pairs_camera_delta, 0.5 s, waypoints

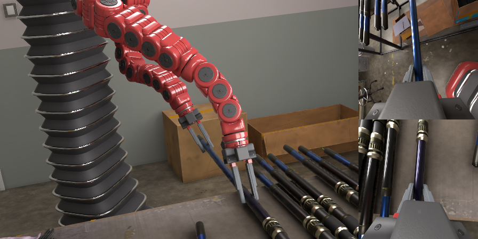R 184 206 1132, 21 97 -11, -97 19 -16, 25. L 98 99 1518, 50 86 -12, -87 50 -5, 22. Camera 575, -10 -95 -30

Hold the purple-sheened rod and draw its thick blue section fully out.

R: position x=-1 y=+0 z=+1 rotation rx=+0.8 ry=-0.3 rz=+0.3 grip=-25 | L: position x=-12 y=-16 z=+58 rotation rx=+1.0 ry=-0.3 rz=-0.2 grip=-22
